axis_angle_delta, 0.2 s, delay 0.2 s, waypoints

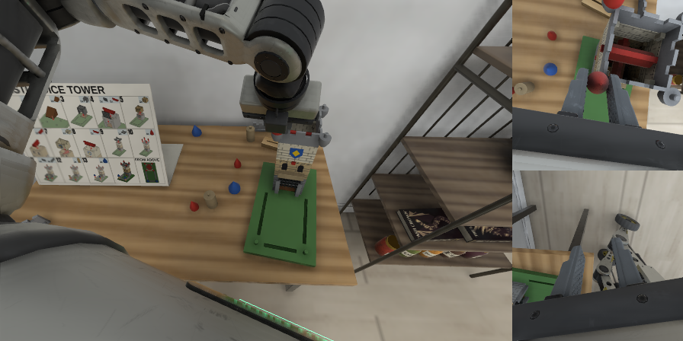R 298 -330 241, 0 0 -100, -81 -59 0, 33. L 410 89 275, 46 8 -89, 17 -99 0, 23. Base. Head 20 53. Camera 108 26 528, 57 21 -79, 34 -94 0

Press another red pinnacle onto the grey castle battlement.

right position: 0.2 0.0 -0.1; rotation: 0.03 1.00 -0.02 0.1
left position: 0.0 0.1 -0.2; rotation: -0.23 0.91 -0.35 0.9; gripper: 0.0
base: 0.0 0.0 0.0
head: -0.2 0.0
